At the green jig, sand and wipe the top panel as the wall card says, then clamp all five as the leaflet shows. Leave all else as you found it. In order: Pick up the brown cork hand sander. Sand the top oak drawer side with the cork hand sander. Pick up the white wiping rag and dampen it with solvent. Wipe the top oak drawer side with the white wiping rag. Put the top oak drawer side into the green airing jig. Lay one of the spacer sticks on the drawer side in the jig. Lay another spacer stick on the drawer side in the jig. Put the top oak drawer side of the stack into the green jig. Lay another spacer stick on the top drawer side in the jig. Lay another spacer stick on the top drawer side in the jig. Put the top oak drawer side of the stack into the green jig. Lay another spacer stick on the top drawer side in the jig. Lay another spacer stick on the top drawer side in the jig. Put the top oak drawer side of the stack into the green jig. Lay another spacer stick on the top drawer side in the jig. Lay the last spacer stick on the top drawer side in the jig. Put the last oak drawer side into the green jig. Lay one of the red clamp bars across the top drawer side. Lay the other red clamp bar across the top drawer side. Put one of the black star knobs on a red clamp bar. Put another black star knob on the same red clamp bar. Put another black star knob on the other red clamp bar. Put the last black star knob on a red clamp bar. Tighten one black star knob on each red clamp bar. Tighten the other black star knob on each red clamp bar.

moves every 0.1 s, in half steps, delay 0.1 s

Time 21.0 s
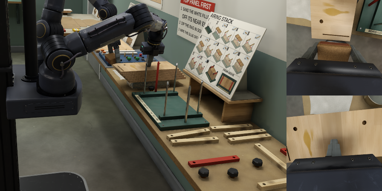C521 R516625677488595529592499539000e500551588 L476614660521597509540500408089e410505675

L522488514508500482500
hold
hold
L498500500
hold
hold
L498500500
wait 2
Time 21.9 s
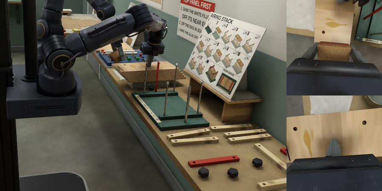C521 R516625677488595529592499539000e500551588 L480613663531594514540500408089e407504674

L498500500
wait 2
R496486496
R498458490
R501426472498508500500
R501414448496518502500
R504428414494530502500
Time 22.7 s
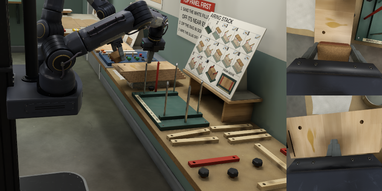C521 R516617675488595528593500538000e499547585 L480613664531594514540500408089e407504674

R506456390492540504500
R506468378492546504500
R505468374492548506500e460448407 L502498500
R505468374490546506500e454454413 L522500508498500504500
R505470374490546506500 L548502517496500508500
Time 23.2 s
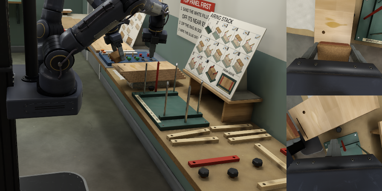C521 R518604648495597525600504503000e490531563 L480613663531594514540500408089e407504674

R505472374490546504500 L577502526494500512500
R505476374490546504500 L597502532494500514500
R505480372490546506500 L609504534492500516500
R505486372490546506500 L611504536492500518500
R503490372490546504500 L611504538492500518500
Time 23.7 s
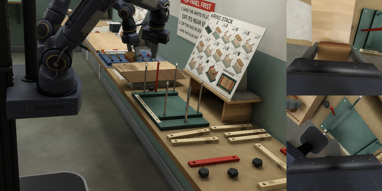C521 R520597615500598518592507462000e473519545 L501614670520598509540500408089e427510675

R503494370490548504500 L611502538492500516500
R503498370490548506500 L609502536492500516500
R505502370490546506500 L601502534494498514500
R503504372490546504500 L581502528496500512500
R501504372490546504500 L558498519496500506500
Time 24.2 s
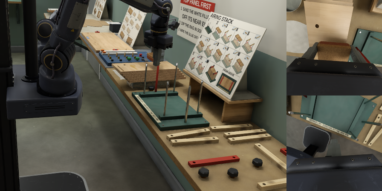C521 R521597582502600509568506427000e456513537 L529615679503600501540500408089e453529678

R500502378490544504500 L528496509498500502500
R502502386490540504500
R500502412492530504500
R499502438494522502500
R499500470498512500500
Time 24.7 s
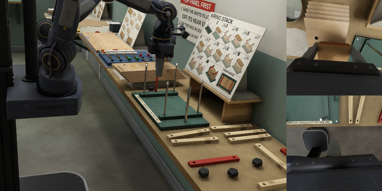C521 R522598552500600501537501407000e450511535 L537615682500600500540500408089e461538678

hold
hold
hold
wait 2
R498500504
hold
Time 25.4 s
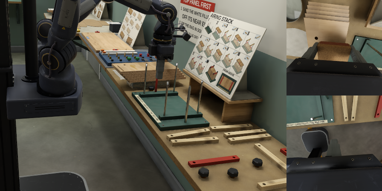C521 R522598548500600500532500405000e449511535 L537615682500600500540500408089e461538678

hold
hold
B504500500
B515501500
L500500502 B531502500
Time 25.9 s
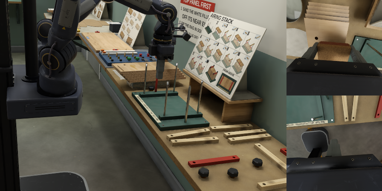C521 R524598549501600500532500405000e452511536 L539614682501600500540500408089e463538679

B545504499
B553504499
B555504499
B551504500
R494496500 B541503500
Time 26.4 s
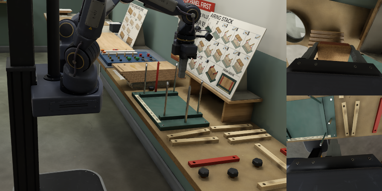C521 R546598558500600500532500405000e471511544 L561615692500600500540500408089e482538687

L494496500 B526502500
hold
hold
hold
hold
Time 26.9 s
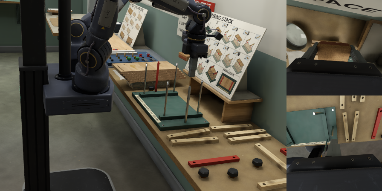C521 R553598561501600500532500405000e481511549 L569614695500600500540500408089e493537691

hold
hold
hold
L510522500
L522548498
